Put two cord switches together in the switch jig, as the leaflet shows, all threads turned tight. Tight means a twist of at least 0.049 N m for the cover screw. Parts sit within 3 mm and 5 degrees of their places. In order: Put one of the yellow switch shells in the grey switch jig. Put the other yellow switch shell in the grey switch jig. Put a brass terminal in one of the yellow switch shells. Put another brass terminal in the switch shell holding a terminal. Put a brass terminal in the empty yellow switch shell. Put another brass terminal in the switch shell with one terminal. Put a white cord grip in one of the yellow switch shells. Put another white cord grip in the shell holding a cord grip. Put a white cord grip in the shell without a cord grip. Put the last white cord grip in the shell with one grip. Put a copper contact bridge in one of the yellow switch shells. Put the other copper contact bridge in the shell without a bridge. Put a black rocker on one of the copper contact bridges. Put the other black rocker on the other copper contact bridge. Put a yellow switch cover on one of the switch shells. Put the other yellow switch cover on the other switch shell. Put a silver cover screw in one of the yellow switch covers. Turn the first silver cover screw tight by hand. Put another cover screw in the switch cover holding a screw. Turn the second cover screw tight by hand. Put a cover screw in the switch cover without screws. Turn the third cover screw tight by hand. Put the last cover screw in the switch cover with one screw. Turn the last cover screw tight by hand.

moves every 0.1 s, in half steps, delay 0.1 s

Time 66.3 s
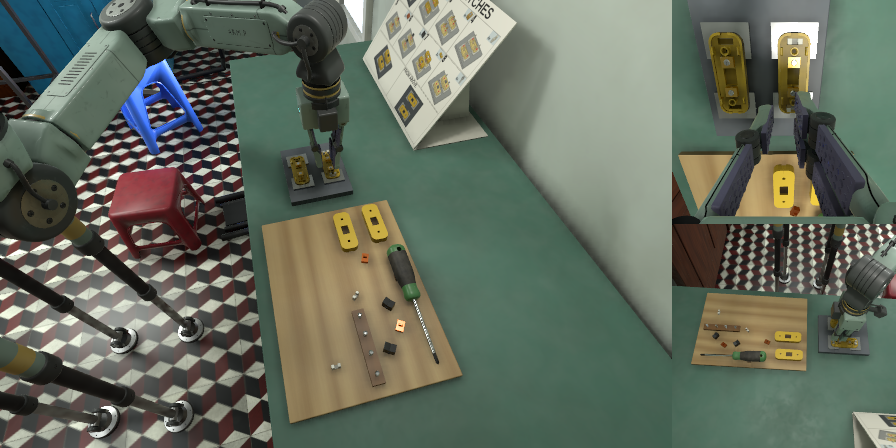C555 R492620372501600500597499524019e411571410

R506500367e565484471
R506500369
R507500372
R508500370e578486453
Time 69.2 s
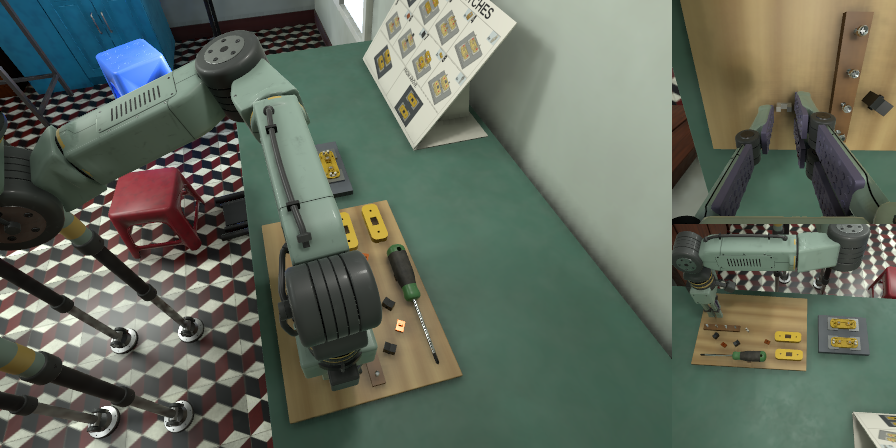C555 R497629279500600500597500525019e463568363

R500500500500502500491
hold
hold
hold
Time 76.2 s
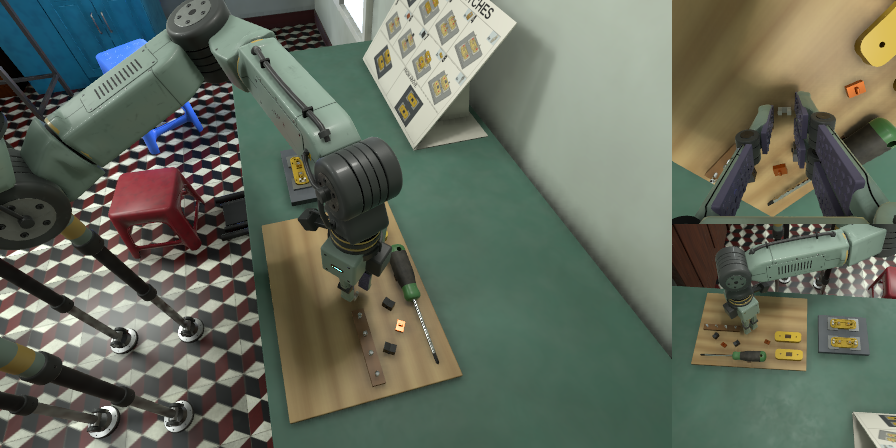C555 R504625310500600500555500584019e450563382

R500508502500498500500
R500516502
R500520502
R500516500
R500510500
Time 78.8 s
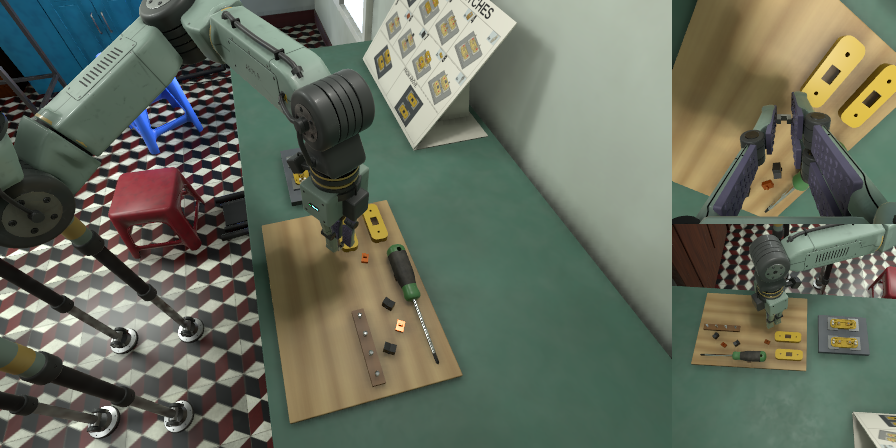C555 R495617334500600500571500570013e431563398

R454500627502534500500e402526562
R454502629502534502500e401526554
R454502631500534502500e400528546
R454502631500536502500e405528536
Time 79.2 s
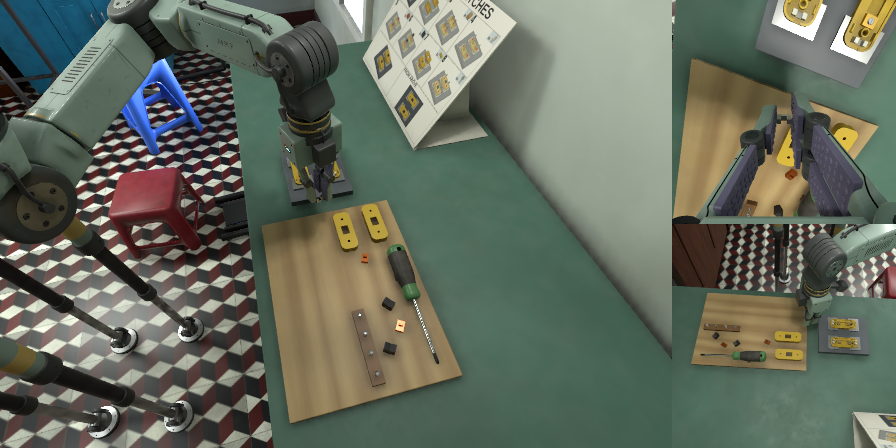C555 R486617360500600499586500551013e410569410

R455504625502534500500e406530530
R457510621502532500500e414530523
R461516607502530500500e427526515
R472526581502522500500
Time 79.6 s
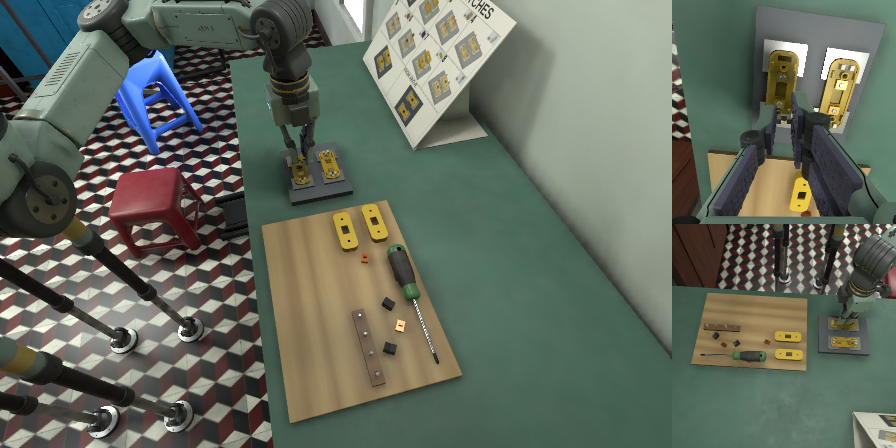C555 R477619384500600499595500531013e393575415

R482530552502514500500
R493524521
R499512506
hold
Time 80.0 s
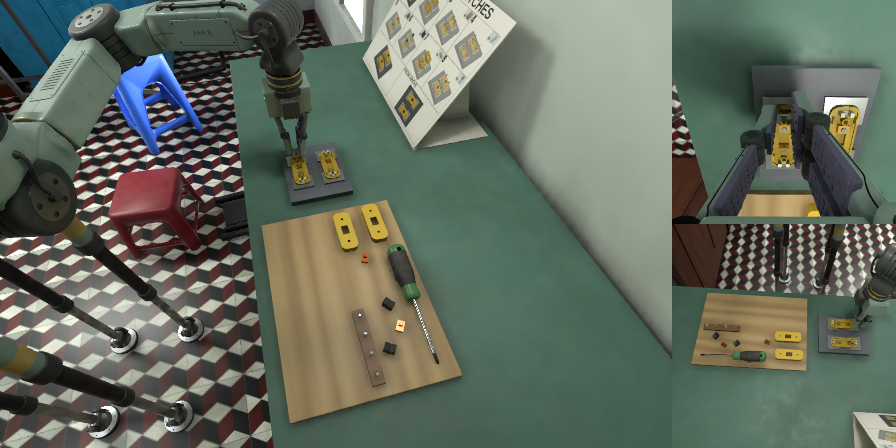C555 R474624391500600500597500525013e389578416

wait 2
R500504500
R500508500
R500510500
R500510500
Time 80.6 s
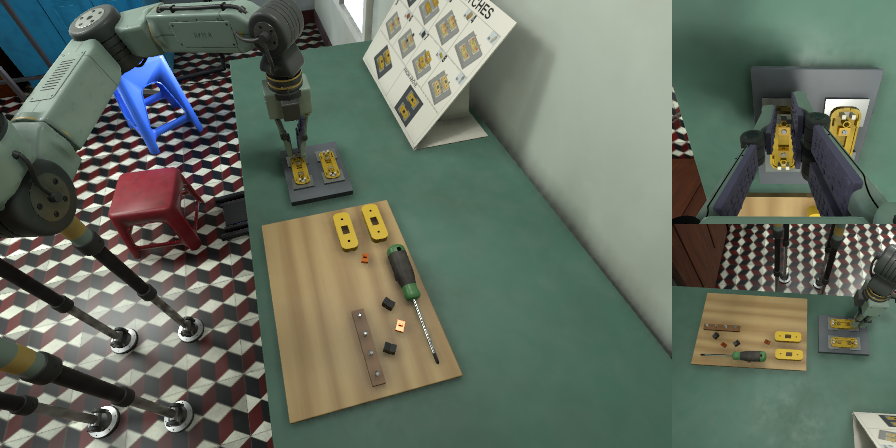C555 R474625391500600500597500525013e389579416

R500508500
R500506500
R500506500
R500506500
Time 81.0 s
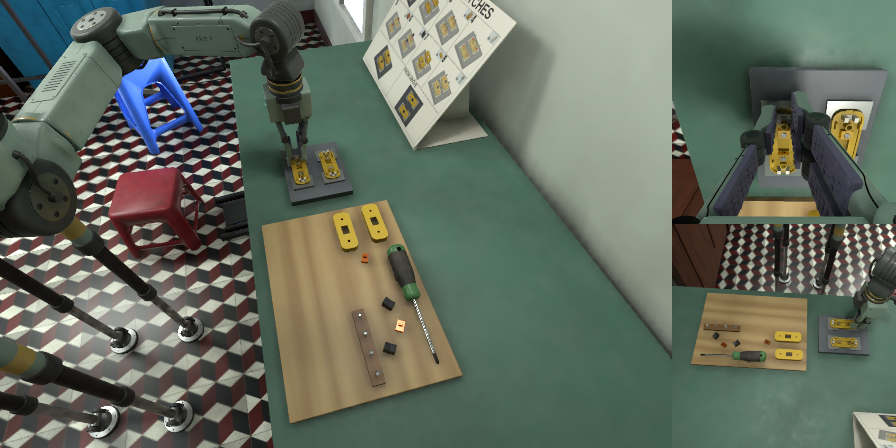C555 R474626391500600500597500525013e389580416

hold
hold
R500502500500502500510
R500502500500502500506
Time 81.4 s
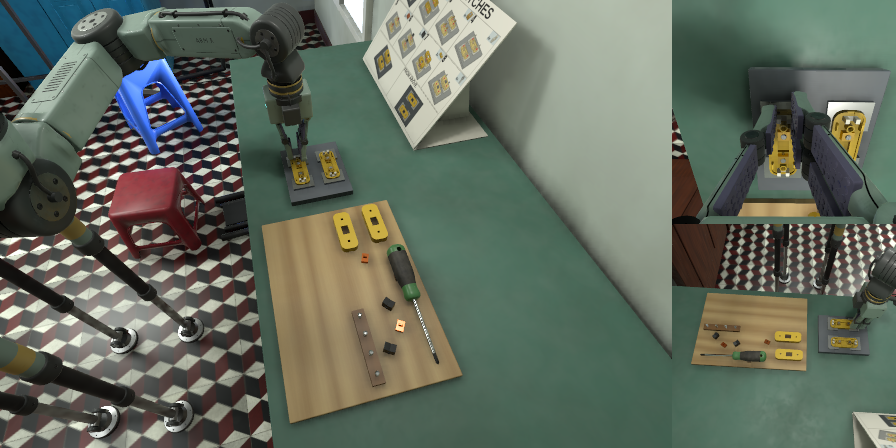C555 R474627391500600500597500524014e388580416

R500502500500500500500
hold
hold
hold
R500490500
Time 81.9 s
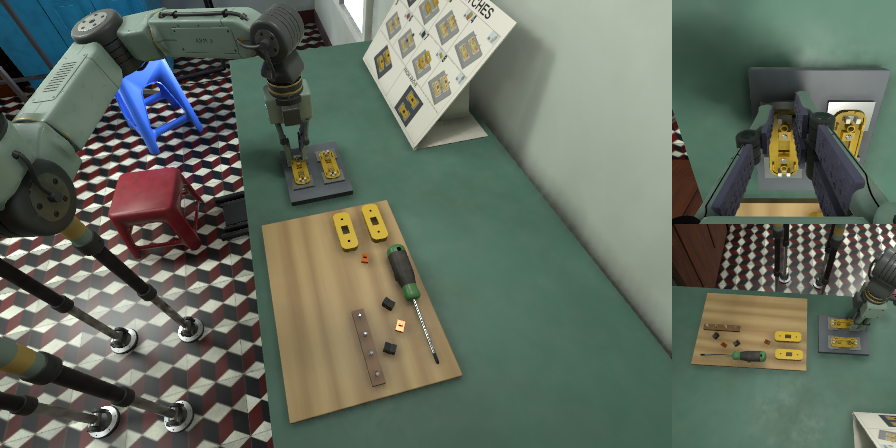C555 R474627391500600500597500524019e388581416

R500476498
R508466485500502500500
R519464467500506500495e529472494
R536470435500512500500e556472490
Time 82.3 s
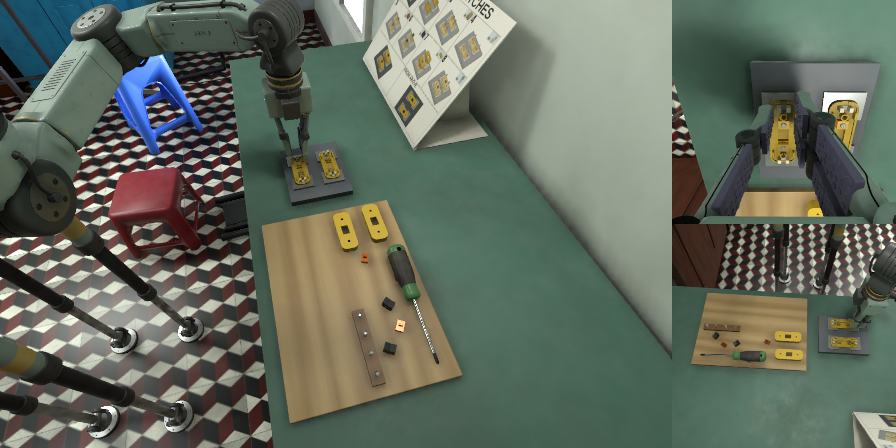C555 R476621388500600500597500523019e391577415

R548478408500516500500e577476485
R560488386500518500500e598484479
R564494382500520500500e608486470
R562498382500520500500e607490464
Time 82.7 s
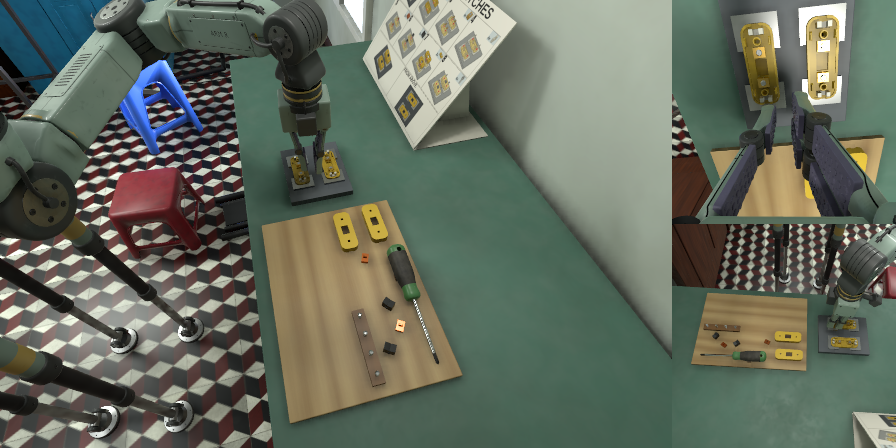C555 R487618368500600500599500511014e410573411

R565500378498520500500e610490454
R564502382498520500500e605492447
R564502382500520500500e602490439
R560508384500520498500e597496434
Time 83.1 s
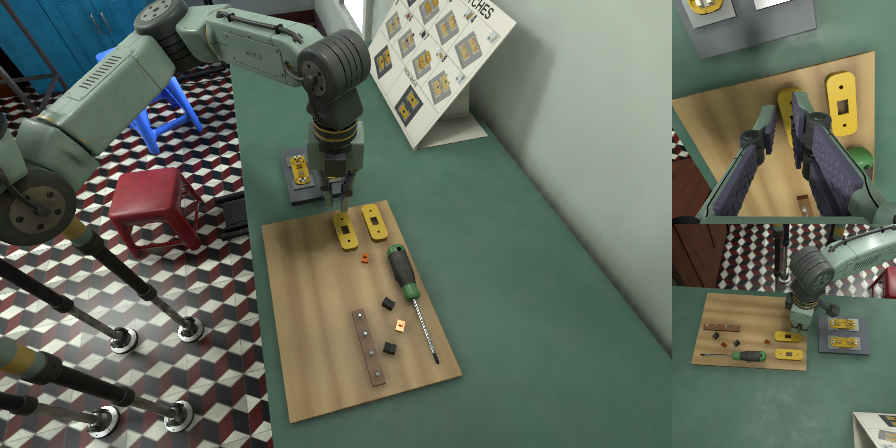C555 R500618344499600500600501497014e432571400

R557512393500518498500e585502436
R542520421498512498500e562510451
R527524454498508500500
R513526480
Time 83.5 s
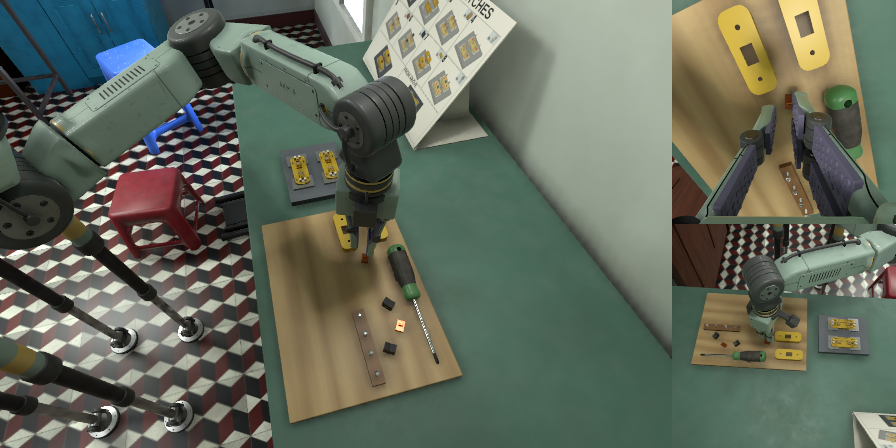C555 R509622326499600500599501487014e446572389

R503522494
R500516500
R500508502500500498500
R500504500
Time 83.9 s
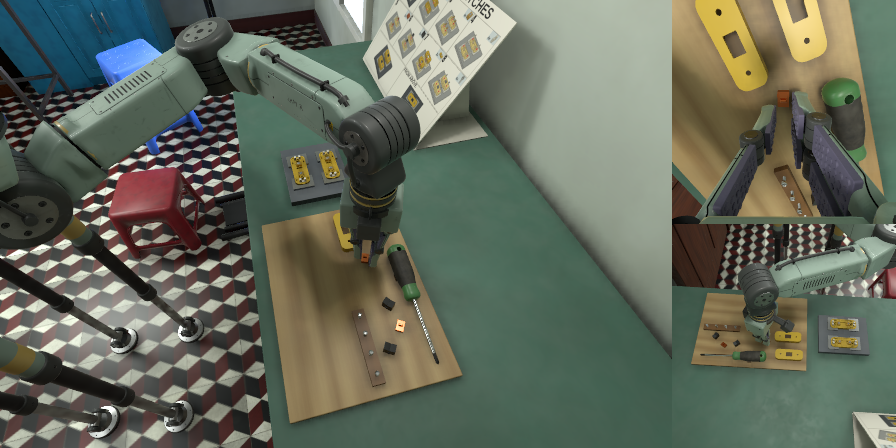C555 R510625326500600500599500486014e447574389

R500502500
hold
hold
R498508502
R498514502
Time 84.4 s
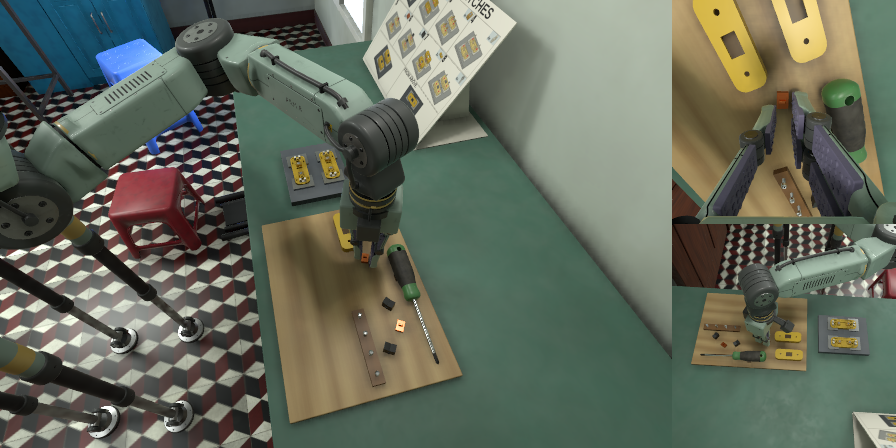C555 R510625326500600500599500486014e446574389

R498518500
R500516500
R500512500
R500508502
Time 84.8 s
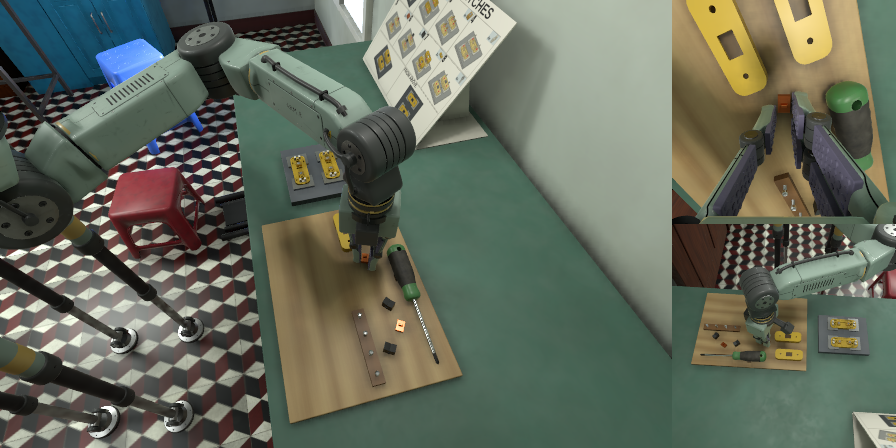C555 R510629326500600500599500486014e446576390

R500504500
hold
R500500500500500500486
hold
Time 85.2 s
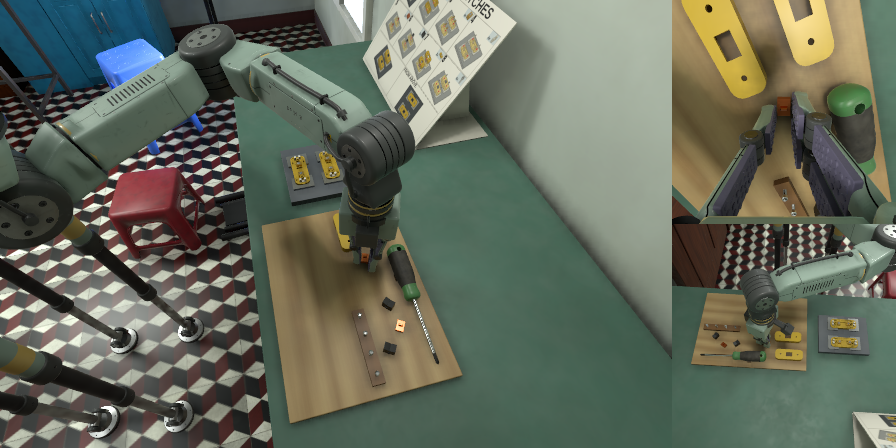C555 R510630326500600500599500486014e446577390

hold
hold
hold
hold
hold
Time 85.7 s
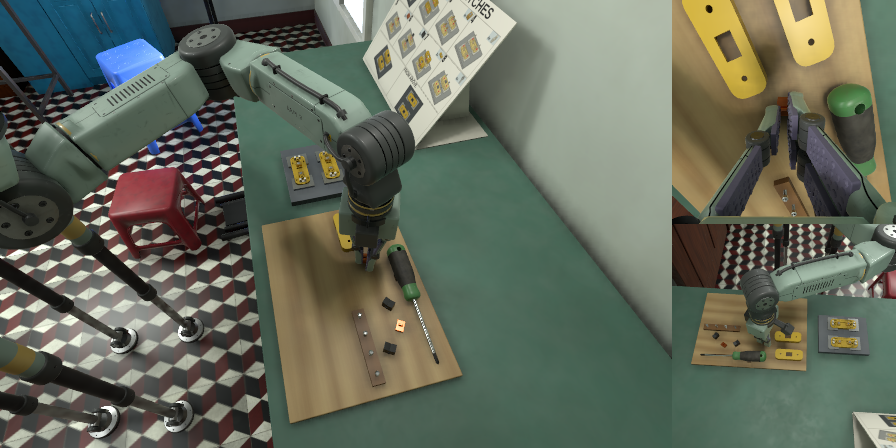C555 R510629326500600500599500486006e446577390

hold
hold
hold
hold
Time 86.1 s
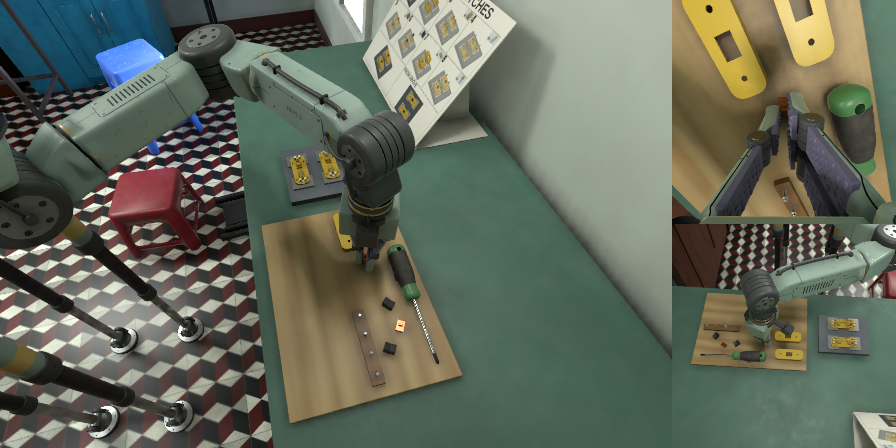C555 R510629326500600500599500486005e446577390

hold
R500488500
R500476500e498482498
R500468500e499478496
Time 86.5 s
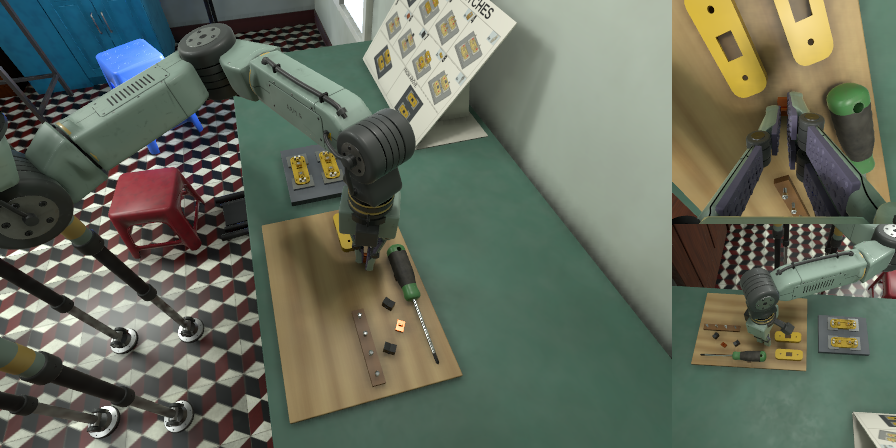C555 R510627326500600500599500486005e446575390

R500468500e499480496
R500468500
R500470502
R495472519500496500500
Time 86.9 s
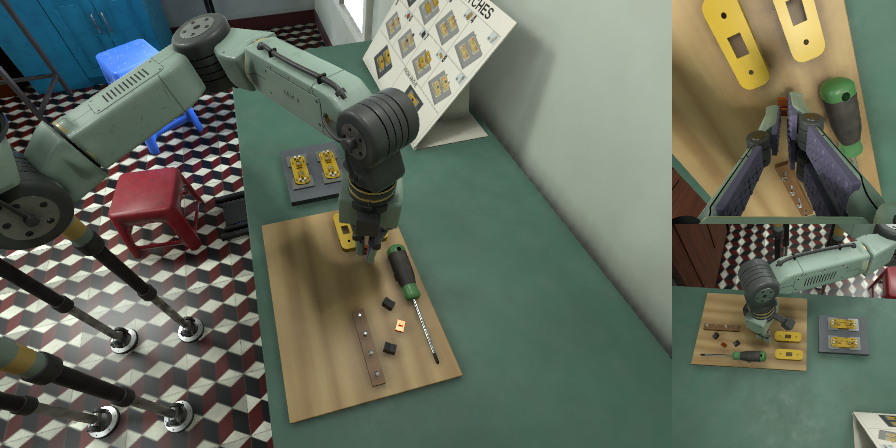C555 R509621326500600500599500486005e446572389

R487476543500492500500
R478482578500486500500e449492543
R472488605500480500500e431494554
R467494622500476502500e418502560
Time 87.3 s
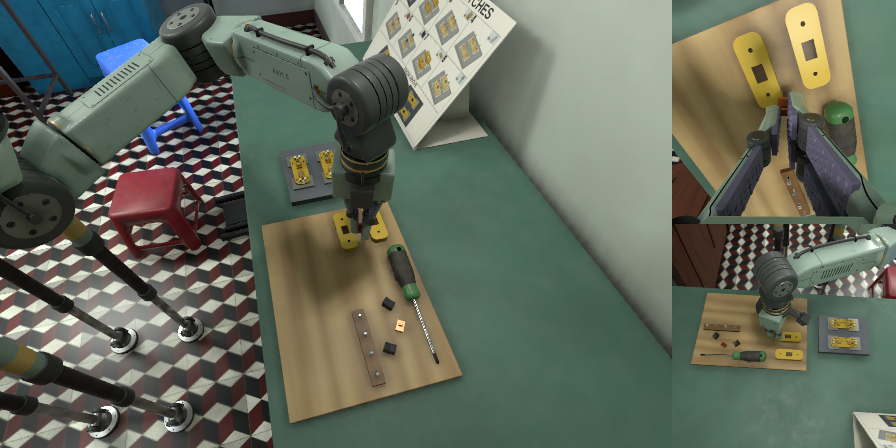C555 R506617340501600500600499495005e436570397

R465498626500476502500e415504556
R463502626500476502500e418508548
R463504626502476500500e419510542
R465512622502476500500e424510535
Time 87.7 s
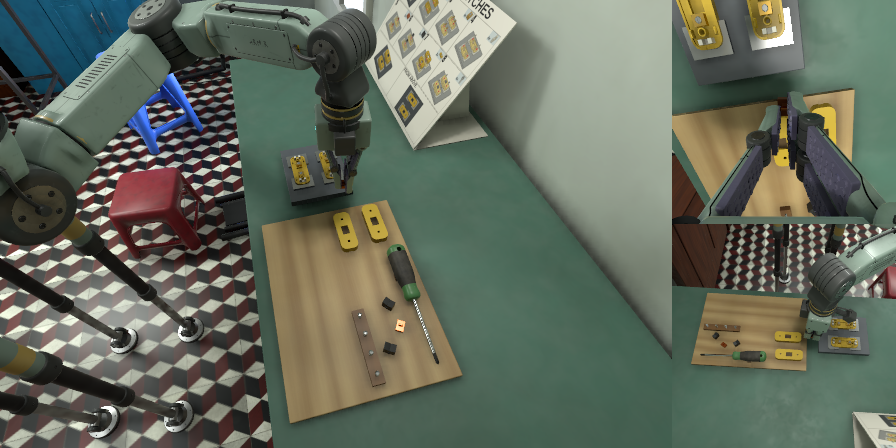C555 R498617366500600499599500513005e419572407

R469520609502480500500e431510528
R478530580500486500500
R487532549500492500500
R495526519
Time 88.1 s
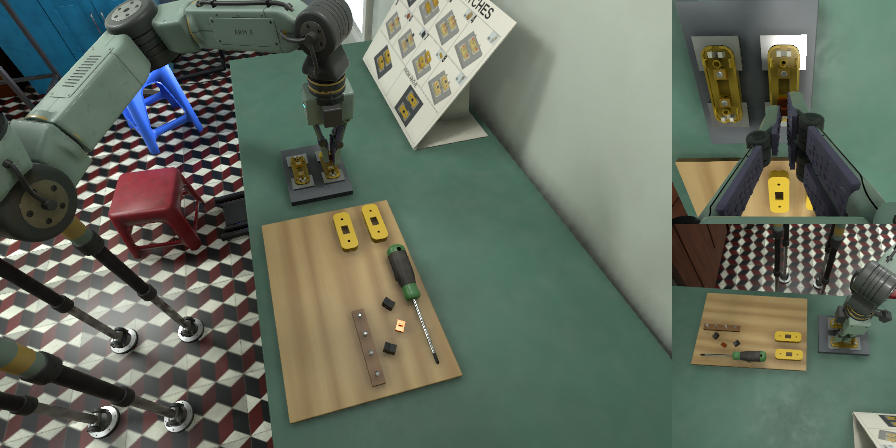C555 R493622383500600499597500523005e408576412

R499514504502498500500
hold
hold
hold
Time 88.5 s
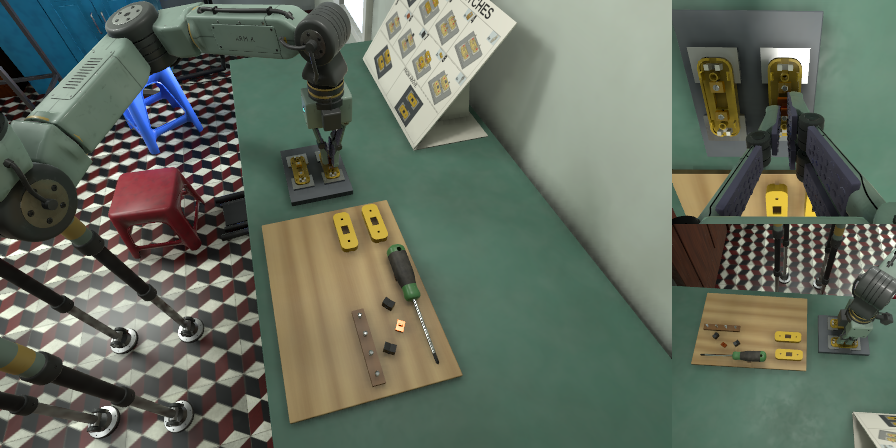C555 R493624384500600500597500524005e408576412

R500504500
R500506500
R500508500
R500508500500500498500
R500510500
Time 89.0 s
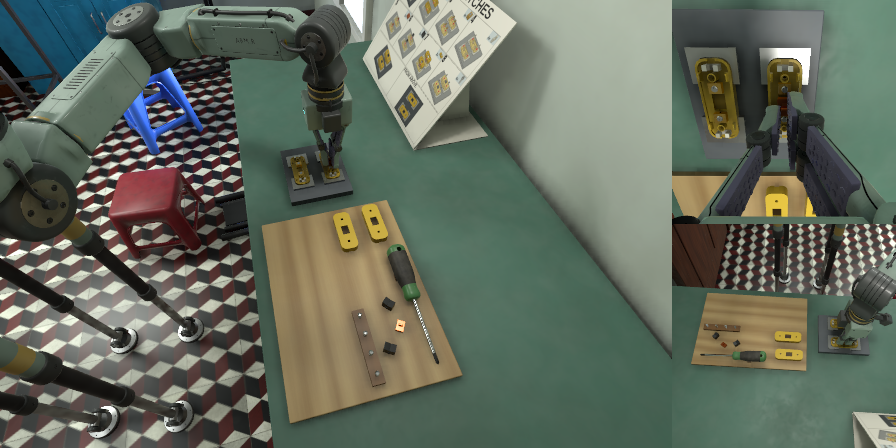C555 R493625384501600500597499524005e408577412

R500508500
R500504500
R500502500
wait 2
R500500500500500500510
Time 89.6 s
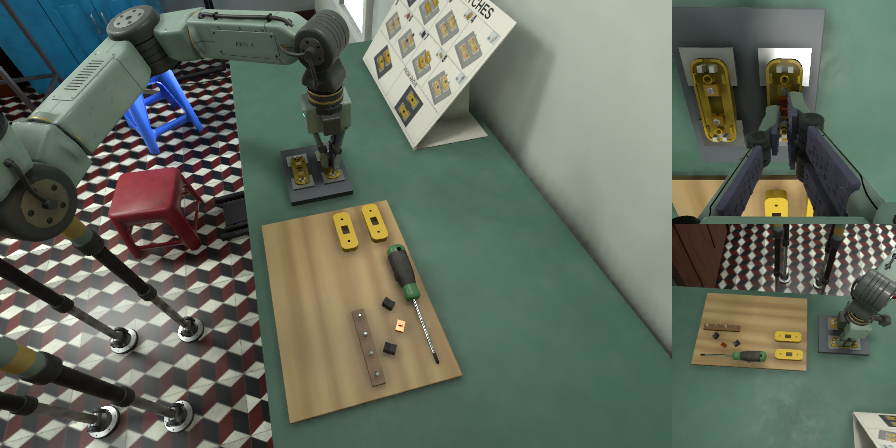C555 R493627384501600500597499524005e408578412

R500500500500500500507
hold
hold
hold
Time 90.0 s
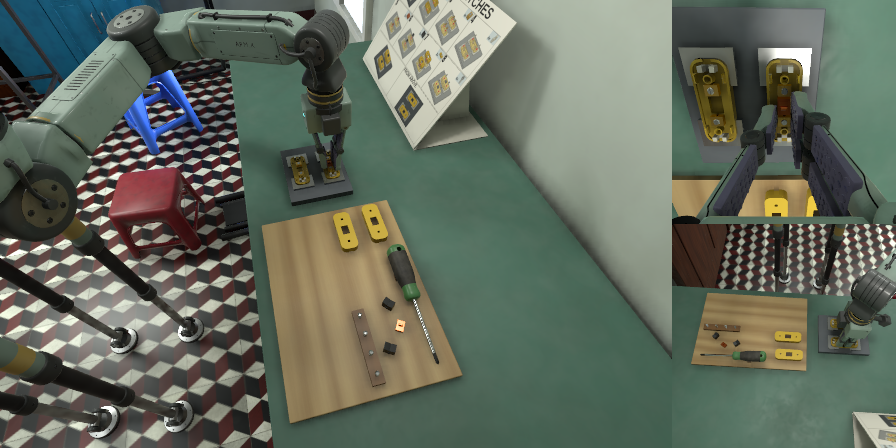C555 R493627384501600500597499524013e408578412

hold
R500488500
R500476498
R507466483500504500500
R514466460500508500500e526474488
R526472421500514500500e550474479
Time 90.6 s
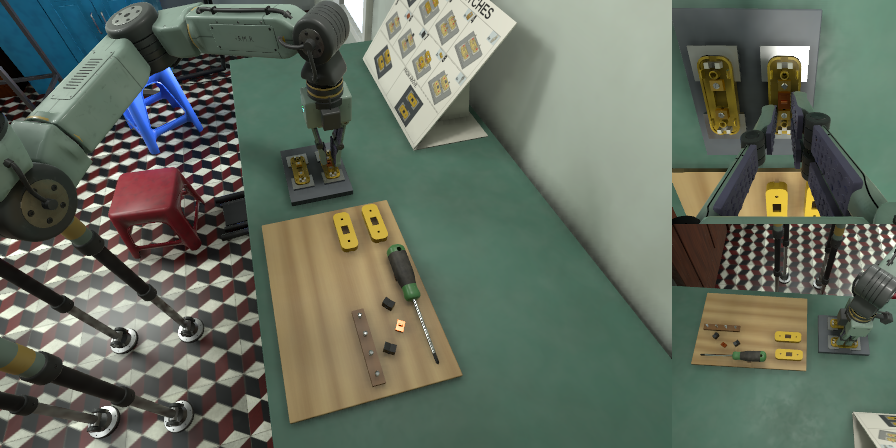C555 R494622382501600500597499523013e410575411

R535478390500518500500e571482470
R540490373500522502500e587488461
R542496367500524502500e594492452
R543498365500522500500e593492445
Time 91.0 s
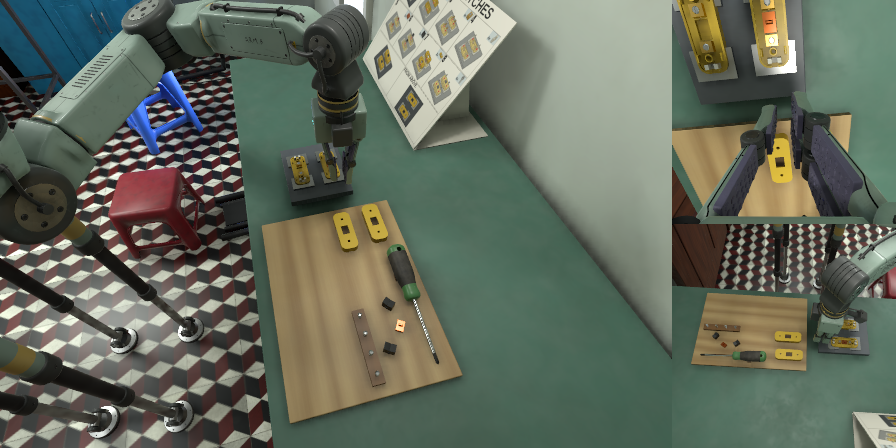C555 R501618359500600500600500510013e427572403

R542500367500522500500e590494439
R544500367498522500500e589496431
R545502365498524500500e589496420
R545500365500524498500e584496414
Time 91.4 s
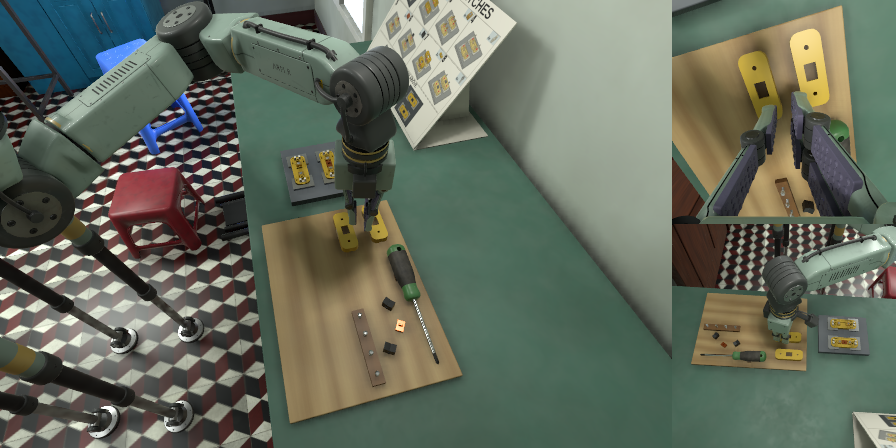C555 R510618332500600500600500494013e446570389

R543502365500524498500e579498407
R542506369498522500500e574502402
R538512382498520500500e560506408
R530518411498516498500e543510430
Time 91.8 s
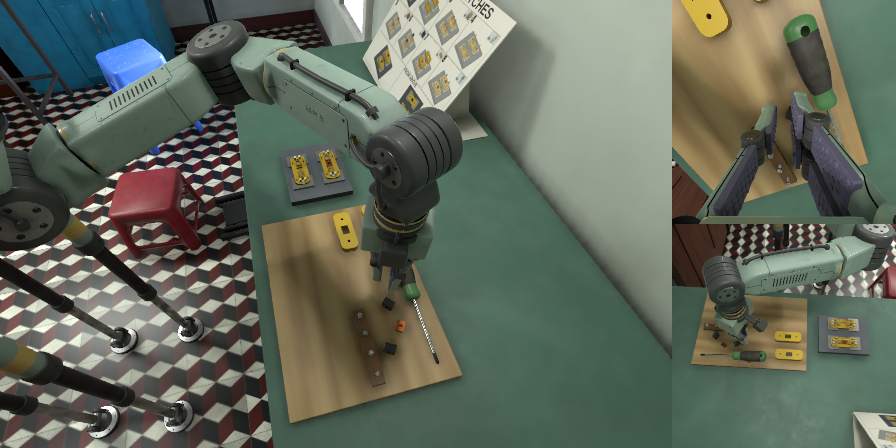C555 R519619305499600500597501478013e461570370

R519524440500510498500
R510526475
R505524493
R500516502
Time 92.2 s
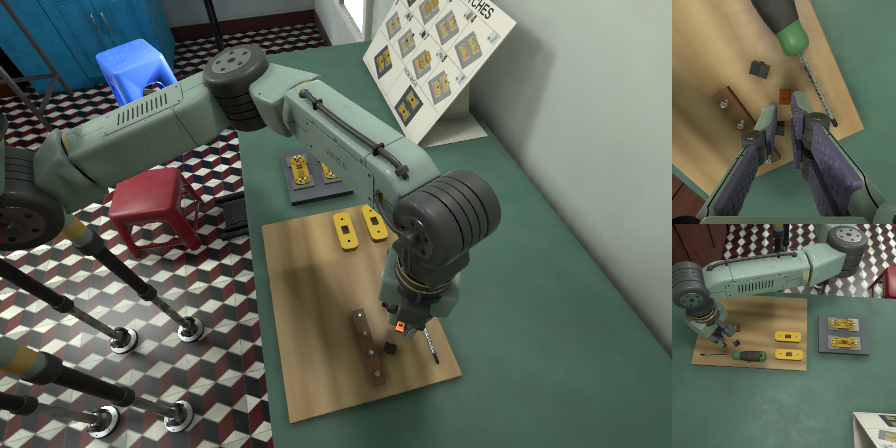C555 R522623294500600501596501472013e465573363

R500510502
hold
hold
hold
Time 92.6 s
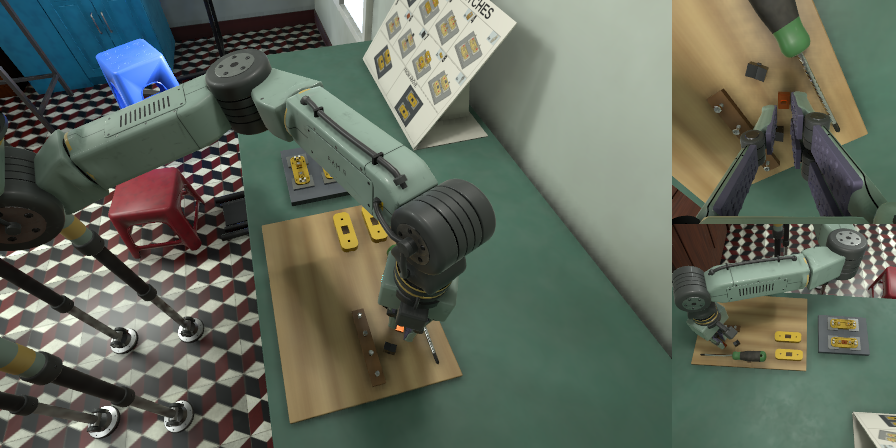C555 R522625295500600500596500472013e465574363

R500508500500502500500
R498516498500504500500
R498520498
R500516500
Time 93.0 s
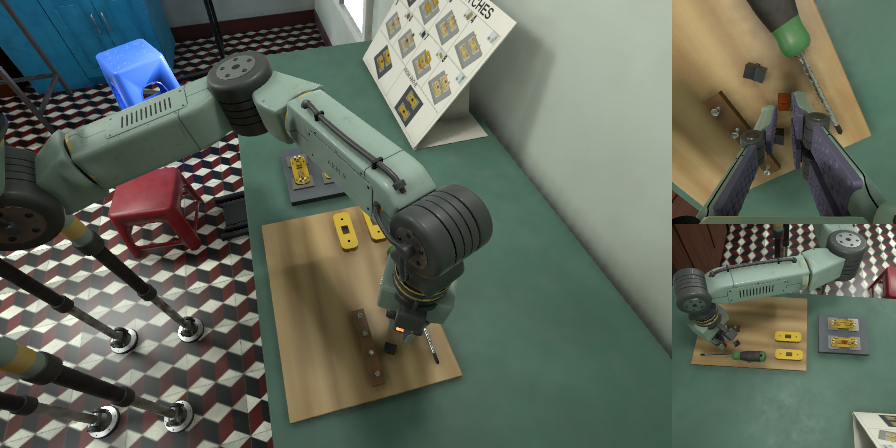C555 R522628294500600500595500470013e465575364

R500512502
R500508500
R500504500
hold
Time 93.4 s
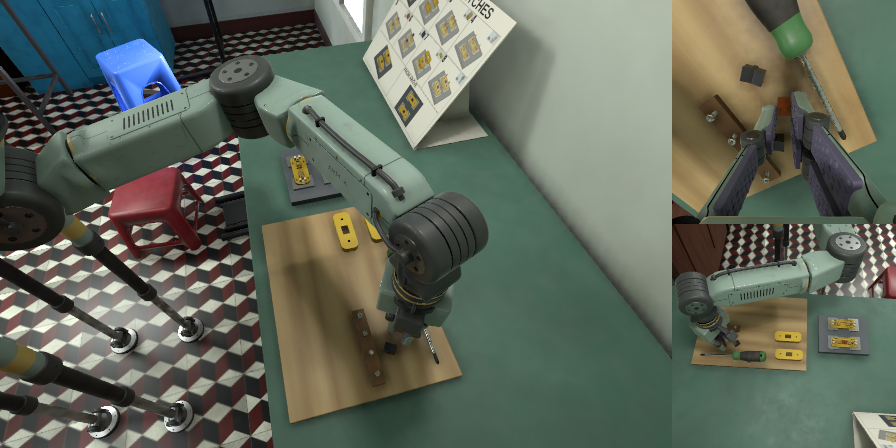C555 R522630294500600500595500470013e465576364

R500500500500500500487
hold
hold
hold
hold
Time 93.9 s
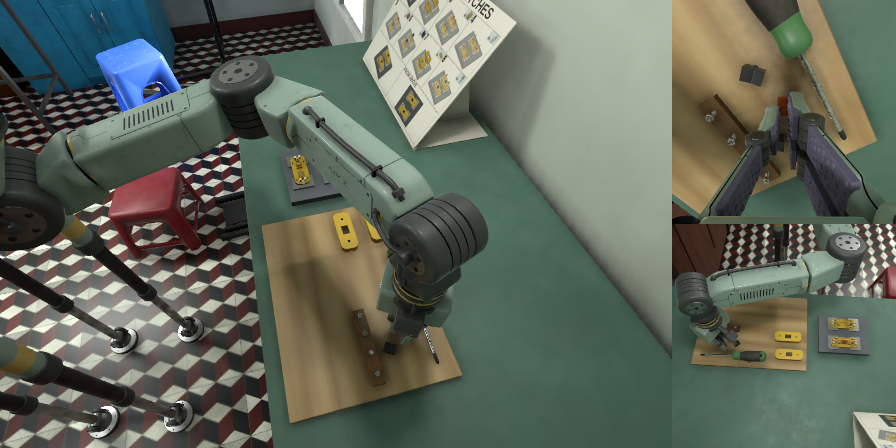C555 R522630294500600500595500470006e465576364

hold
hold
hold
hold
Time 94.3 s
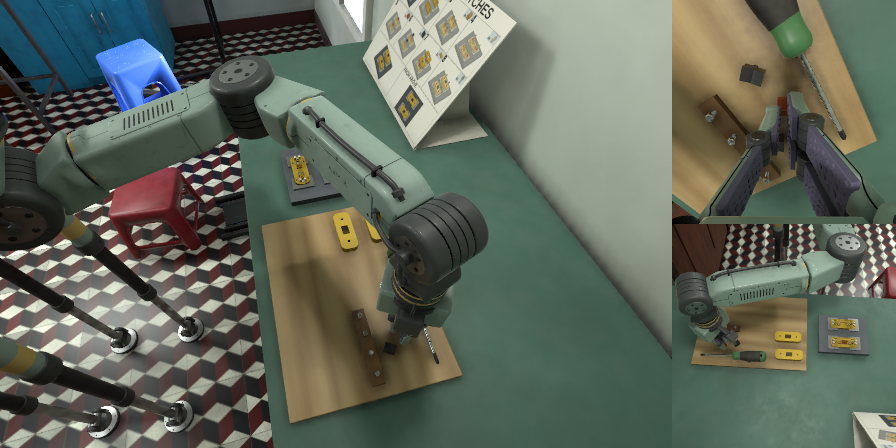C555 R522630294500600500595500470005e465576364

hold
R500488500
R500474500e498484498
R500468500e496480499
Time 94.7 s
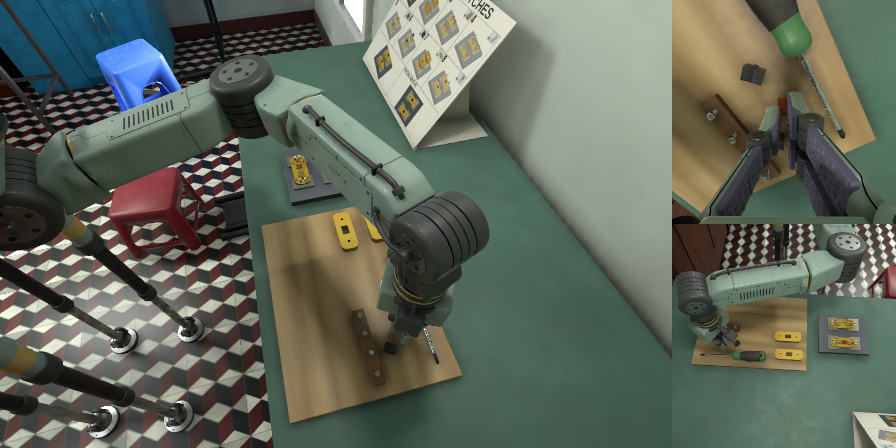C555 R522627294500600500595500470005e465575364

R500468500e496478497
R500470500
R498470502
R491474517500498500500
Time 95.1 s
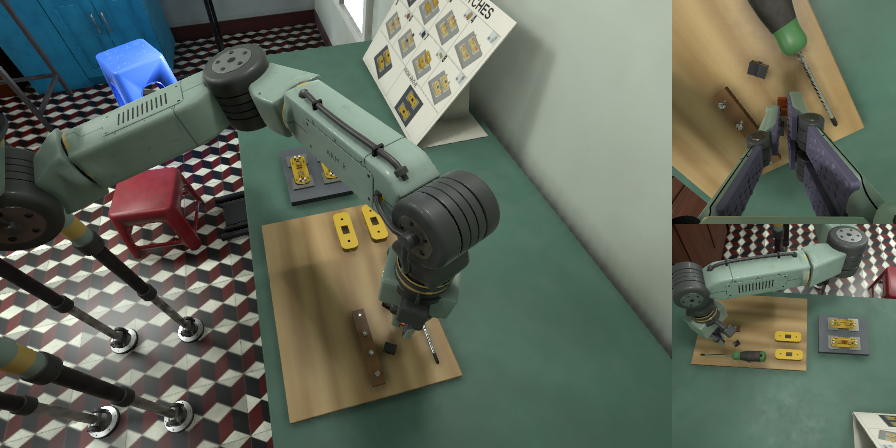C555 R522621294500600500595500470005e464571363

R482476538500494500500
R467480568500488500500
R454486590500482500500e447490585
R443494607500480502500e433492595
